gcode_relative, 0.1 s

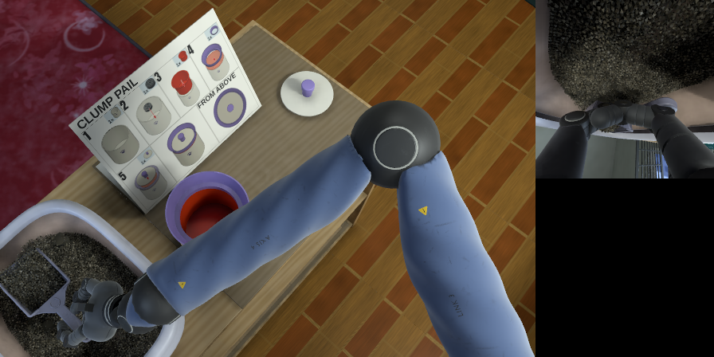R 828 171 109, 53 46 -71, -69 72 -6, 0, tips 0 -4 166, 15 -24 121, -15 32 178. Base. Camera 444 -28 1173, 30 -26 -92, -65 -76 0

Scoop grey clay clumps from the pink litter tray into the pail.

G91 G1 X-10.3 Y-4.1 Z7.5 A-0.3 B1.6 C-0.1 S0.0
